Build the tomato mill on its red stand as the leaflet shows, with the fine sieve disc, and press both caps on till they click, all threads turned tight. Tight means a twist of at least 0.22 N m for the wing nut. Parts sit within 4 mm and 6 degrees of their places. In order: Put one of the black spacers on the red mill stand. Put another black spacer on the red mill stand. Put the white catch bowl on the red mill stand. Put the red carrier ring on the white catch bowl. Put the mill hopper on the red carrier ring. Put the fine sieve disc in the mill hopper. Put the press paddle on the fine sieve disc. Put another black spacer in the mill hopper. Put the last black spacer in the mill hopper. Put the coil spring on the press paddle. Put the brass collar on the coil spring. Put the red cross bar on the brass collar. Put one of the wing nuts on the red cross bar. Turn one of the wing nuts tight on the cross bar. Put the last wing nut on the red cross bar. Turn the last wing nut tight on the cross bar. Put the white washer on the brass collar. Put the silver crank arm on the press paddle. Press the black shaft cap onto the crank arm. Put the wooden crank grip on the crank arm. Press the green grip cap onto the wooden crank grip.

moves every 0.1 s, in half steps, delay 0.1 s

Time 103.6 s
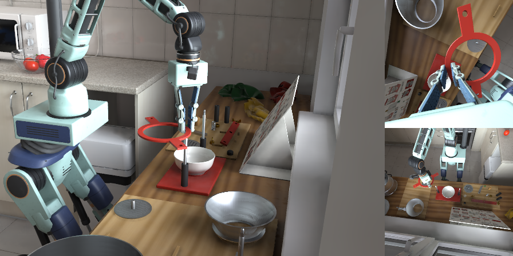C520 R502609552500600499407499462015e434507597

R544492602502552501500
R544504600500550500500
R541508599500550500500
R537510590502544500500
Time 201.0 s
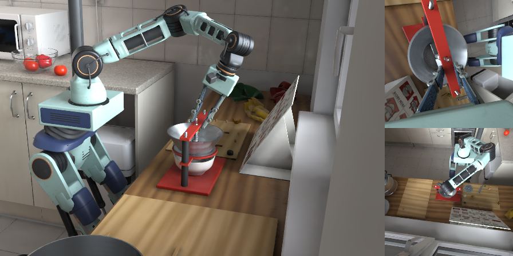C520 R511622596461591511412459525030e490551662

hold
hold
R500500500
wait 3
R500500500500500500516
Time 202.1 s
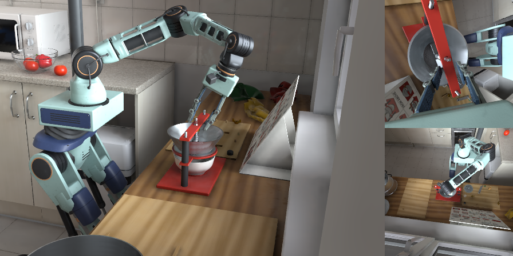C520 R511622597461591511412459525046e490551662

R510474497
R516454504499498498500
R514448529498492492500
R515446558496484486500
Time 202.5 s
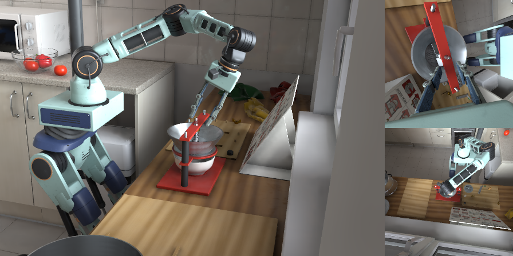C520 R513617597461592510412460524046e489549661

R518448586497476482500e449454583
R522462600497472480500e441460592
R522486610499470480500e434464594
R521514606501470479500e435476585
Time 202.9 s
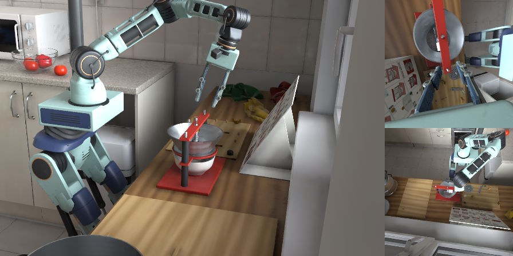C520 R517607614473596503404473510046e478539678

R521548596501472481500e445492576
R519576582502478483500e460508562
R515590566503482487500e475518548
R514596560503484489500e484522541
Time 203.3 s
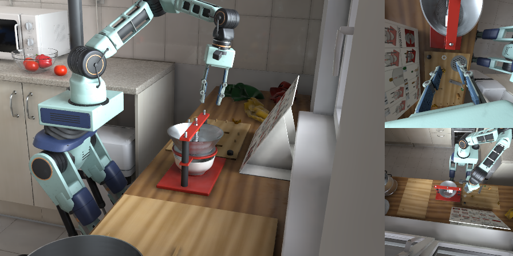C520 R522616635487599498401487490046e466537695

R513600559503484487500e487524538
R512596555501486487500
R509584549501488489500
R506568540502490491500
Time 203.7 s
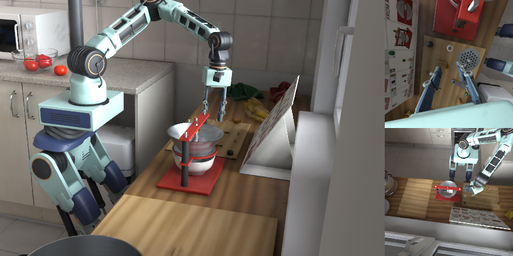C520 R525638647496600499403496478046e464543703

R504546522503494495500
R502528508501496498500
R501516502e503510503
R501508502e501508504
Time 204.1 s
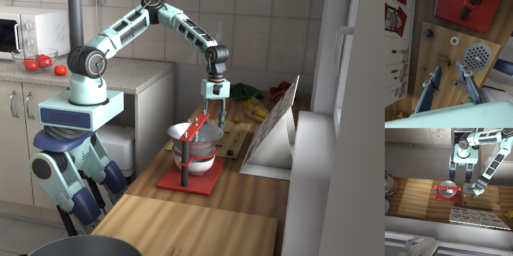C520 R526649653500600500404500472046e464545705

Re501504502
hold
hold
R497518505500504500488
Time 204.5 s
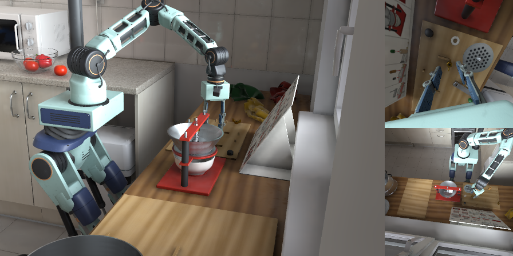C520 R526650653500600500404500472046e464547706

R496536509502508499500
R498540507
R501532502
R500526500
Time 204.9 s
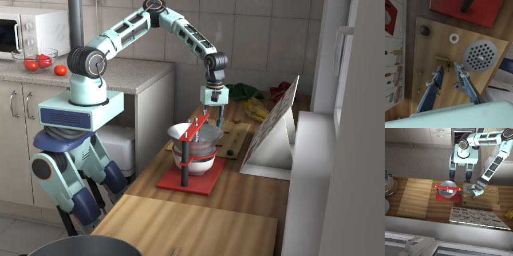C520 R525656654500600501403500476034e465549706

R500520500
R500512500
hold
R500502500
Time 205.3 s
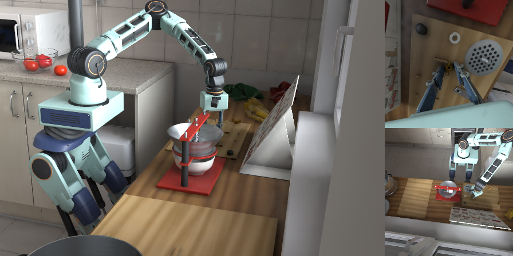C520 R525661654500600501403500475034e467551706

hold
hold
hold
R500498500500500500477
hold
